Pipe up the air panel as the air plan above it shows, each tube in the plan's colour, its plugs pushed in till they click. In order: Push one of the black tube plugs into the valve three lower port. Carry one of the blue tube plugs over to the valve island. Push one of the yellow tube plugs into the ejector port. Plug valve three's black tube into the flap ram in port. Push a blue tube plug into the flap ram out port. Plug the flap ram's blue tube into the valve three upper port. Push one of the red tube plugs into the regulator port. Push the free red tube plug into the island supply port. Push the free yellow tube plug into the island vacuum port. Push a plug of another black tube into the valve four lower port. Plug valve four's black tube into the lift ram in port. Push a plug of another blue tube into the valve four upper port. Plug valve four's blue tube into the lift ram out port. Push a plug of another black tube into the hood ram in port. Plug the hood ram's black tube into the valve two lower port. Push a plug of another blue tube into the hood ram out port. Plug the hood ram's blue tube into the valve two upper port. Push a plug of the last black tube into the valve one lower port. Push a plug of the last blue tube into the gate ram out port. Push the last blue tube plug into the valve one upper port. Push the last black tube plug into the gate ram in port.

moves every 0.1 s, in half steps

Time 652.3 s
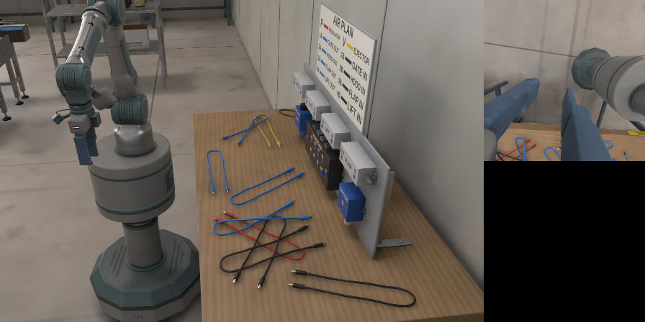C530 R381664542500600507502493600044e384570632

B509427500
B509428500
B509430501
B509432501
B509434500
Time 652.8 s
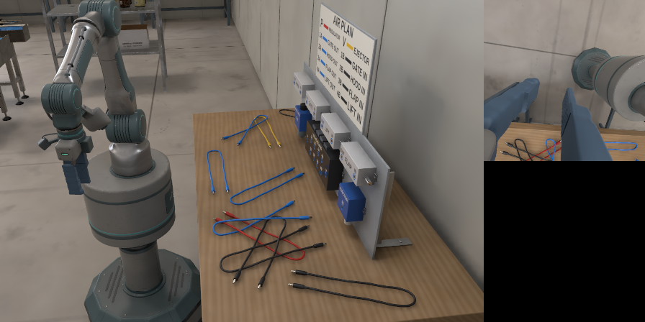C530 R387664504500600507502493600044e389570594

B508436500
B507440500
B507443500
B507447500
B506451500
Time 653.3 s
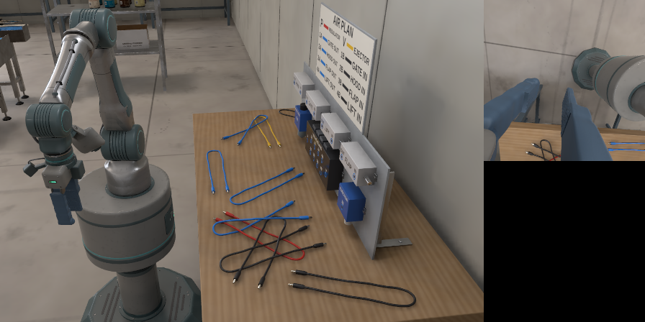C530 R391664473500600507502493600044e394570562

B505455500
B505460500
B505465500
B504470500
B503475500
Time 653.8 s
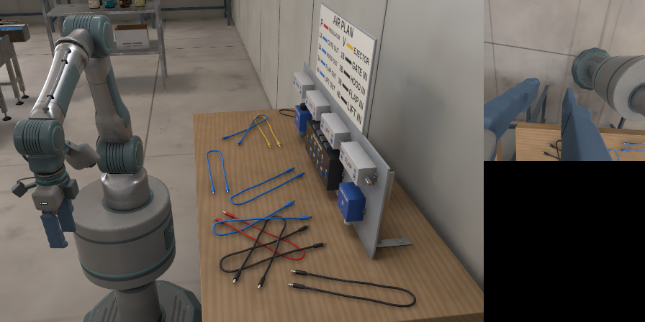C530 R394664454500600507502493600044e396570541

B502480500
B502485500
B501491500
hold
hold
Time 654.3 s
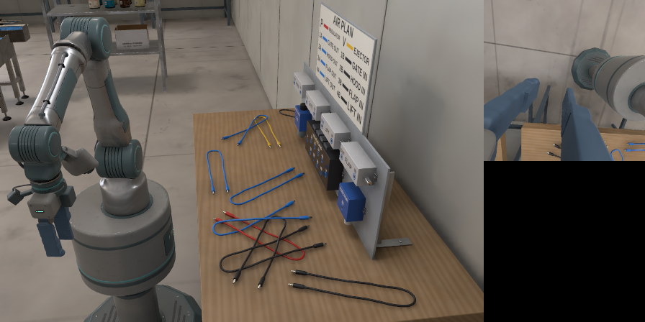C530 R394664448500600507502493600044e397570534

hold
hold
hold
R517492509
R536486519
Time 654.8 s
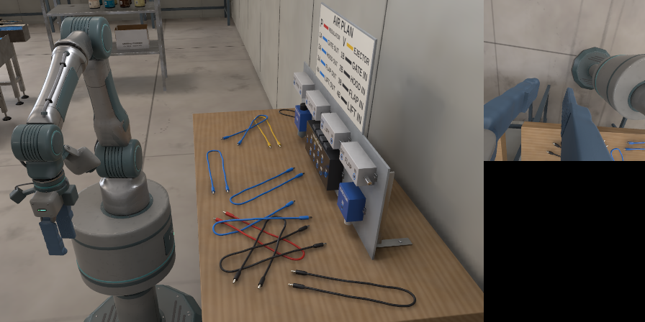C530 R397663449500600507502493600044e397570535

R565482530
R587482540
R608482548500498497500
R619480554503496494500
R623480556505496493500
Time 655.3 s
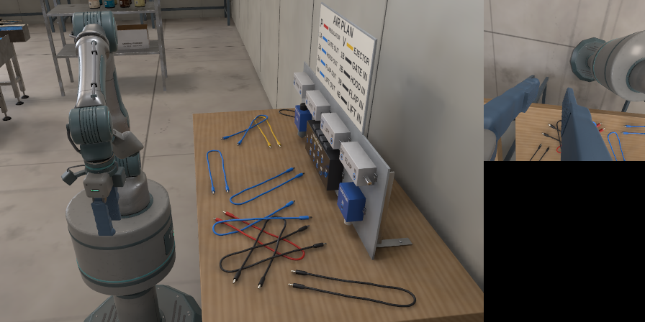C530 R423658461501600508501492600044e400568544

R623482556503496492500
R623482556503494492500
R623480556503494492500
R623480556503496492500
R624480558503496492500
